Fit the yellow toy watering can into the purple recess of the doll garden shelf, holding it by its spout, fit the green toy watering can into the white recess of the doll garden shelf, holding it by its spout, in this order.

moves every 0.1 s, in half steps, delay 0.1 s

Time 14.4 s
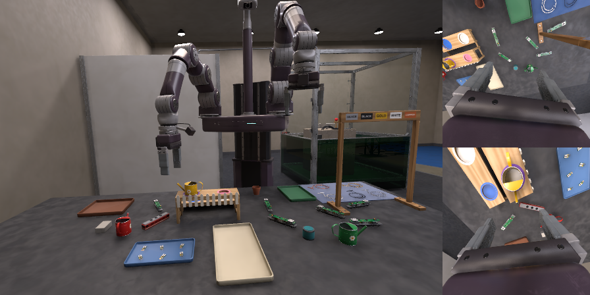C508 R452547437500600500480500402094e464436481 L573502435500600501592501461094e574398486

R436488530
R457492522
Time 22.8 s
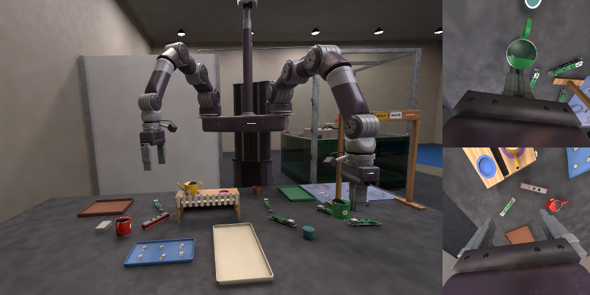C508 R440545442501600500480500402094e458435484 L594570393500600499505501600005e588456434

L441486545
L421480562500502500500
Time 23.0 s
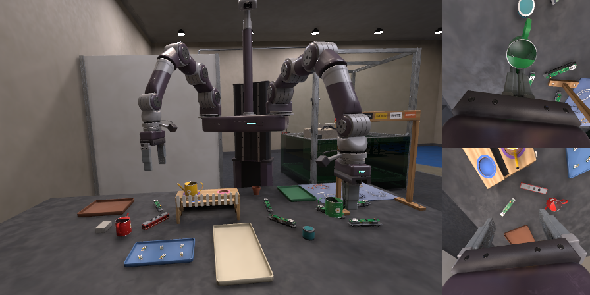C508 R440545442501600500480500402094e458435484 L588569397501600499505500600005e584453435

L407478574
L399478580501502502500
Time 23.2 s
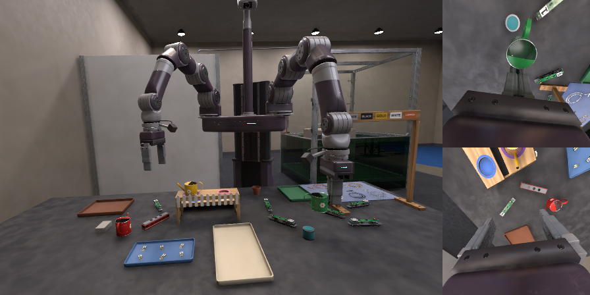C508 R440545442501600500480500402094e458435484 L581567403501600499505501600005e581450436

L396478583501504502500
L394478584
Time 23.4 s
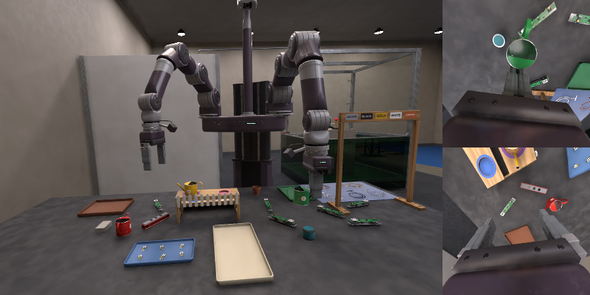C508 R440545442501600500480500402094e458435484 L568565413501600499507501600005e570443439

L392478585503504501500
Re500502500 L394478584e414470529
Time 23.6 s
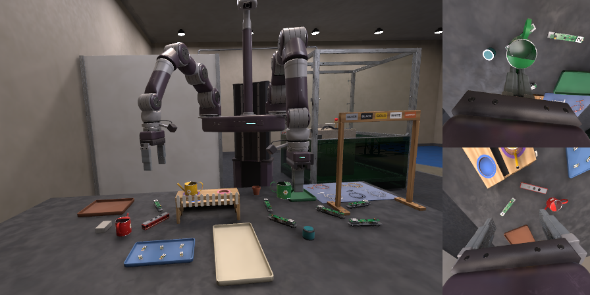C508 R440545442501600500480500402094e458435484 L560563419501600499507501600005e565441441

L394480584501504502500
L394480584
